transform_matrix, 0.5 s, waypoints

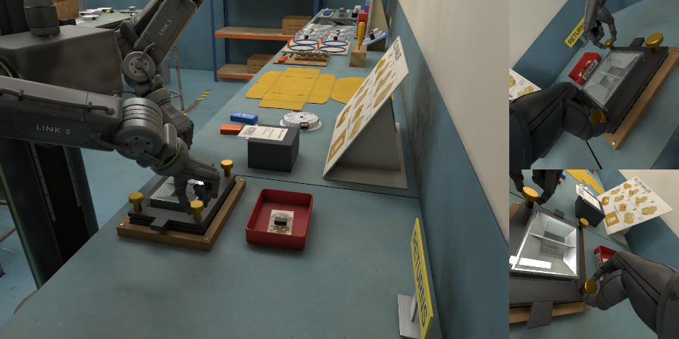R 542 -120 75, -1 -2 -100, 34 94 -2, 11, tips 10 21 104, 13 54 105, 5 37 58, -8 34 53, -17 33 48. L 382 17 75, -1 0 -100, -100 6 1, 11, tips 14 -21 104, 13 -54 105, 5 -37 59, -8 -34 52, -17 -33 48. Base. Camera 929 -600 473, -43 77 -47, 87 49 -1
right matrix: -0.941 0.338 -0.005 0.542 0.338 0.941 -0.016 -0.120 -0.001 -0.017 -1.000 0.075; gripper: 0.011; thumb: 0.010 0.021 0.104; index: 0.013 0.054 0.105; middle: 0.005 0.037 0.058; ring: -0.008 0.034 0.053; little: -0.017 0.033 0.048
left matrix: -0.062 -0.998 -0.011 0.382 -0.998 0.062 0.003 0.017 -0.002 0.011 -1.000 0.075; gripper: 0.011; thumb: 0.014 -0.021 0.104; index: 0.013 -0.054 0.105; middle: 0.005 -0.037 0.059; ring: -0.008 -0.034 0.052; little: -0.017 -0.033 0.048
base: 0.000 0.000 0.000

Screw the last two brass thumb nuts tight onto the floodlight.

right matrix: -0.413 0.911 -0.003 0.540 0.911 0.413 0.001 -0.119 0.002 -0.002 -1.000 0.076; gripper: 0.000; thumb: 0.016 0.037 0.100; index: 0.015 0.039 0.100; middle: 0.005 0.037 0.055; ring: -0.008 0.033 0.050; little: -0.017 0.033 0.045
left matrix: -0.766 -0.643 -0.005 0.382 -0.643 0.766 0.001 0.018 0.003 0.004 -1.000 0.076; gripper: 0.000; thumb: 0.014 -0.037 0.100; index: 0.015 -0.040 0.101; middle: 0.005 -0.037 0.055; ring: -0.008 -0.034 0.049; little: -0.017 -0.034 0.044
